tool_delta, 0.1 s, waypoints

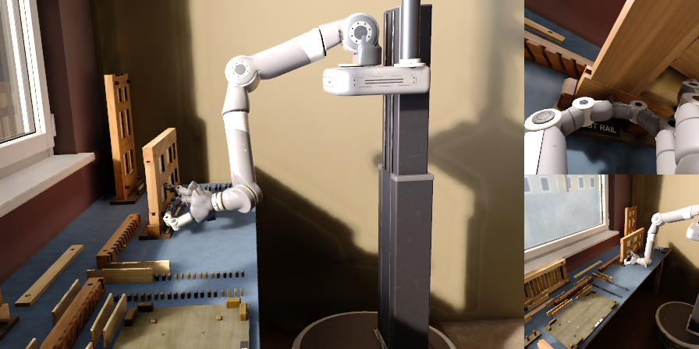R -332 466 1626, -95 23 20, 7 -46 89, 0, tips 0 -10 154, 30 104 173, 0 7 156, -30 102 173. Base. Camera 529, -1 21 98, 100 4 0

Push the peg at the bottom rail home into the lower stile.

R511500524500501500500t500511495i500505496m500478488r500493503 B501500500
